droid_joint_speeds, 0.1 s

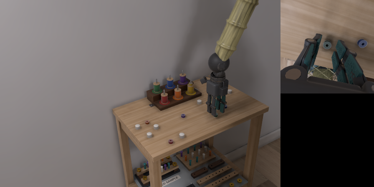R joints 137 -3 22 121 -36 -21 66, 587 -27 40, 0 0 -100, -23 -97 0, 36. Torso joints 623. Base. Camera -37 897 776, 68 -54 -50, -66 -75 -8

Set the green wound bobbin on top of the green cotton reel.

[-0.04, -0.02, -0.02, -0.01, 0.00, 0.04, 0.00, 0.68, 0.000, 0.000, 0.000, 0.00]
